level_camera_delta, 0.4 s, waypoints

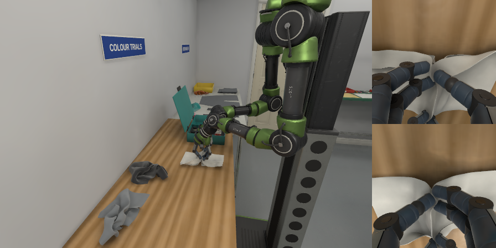R 108 581 1012, -1 100 -5, 98 0 -21, 0, tips 0 -7 145, 12 6 145, -12 5 147. L 85 582 919, 1 100 5, -98 0 21, 0, tips 0 8 143, 12 -13 144, -12 -5 146. Base. Camera 1494, 0 38 92, 100 0 0

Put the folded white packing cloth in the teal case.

R519343497500500500500t500521488i500487494m500483492 L523343495500500500500t500484492i500507497m500517492 B500500500
